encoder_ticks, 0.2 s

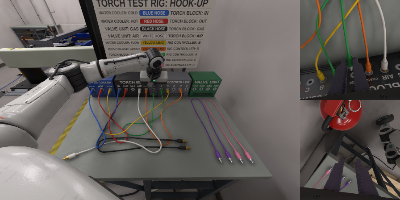R joints 127 88 -107 126 107 -95 -18, 339 -341 182, 11 17 -98, -84 53 0, 27. L joints 84 38 -81 81 64 -86 68, 625 265 91, 34 15 -93, -42 91 0, 14. Torso joints 371. Base. Head 28 41. Camera 145 39 488, 67 35 -65, 46 -89 0
3498,3053,834,3479,3263,967,1844,27,3001,2477,1127,2973,2781,1070,2820,14,371,0,0,2048,2361,2511

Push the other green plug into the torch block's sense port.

3497,3053,834,3479,3263,966,1844,27,2992,2445,1125,2885,2765,1097,2800,0,371,0,0,2048,2360,2511
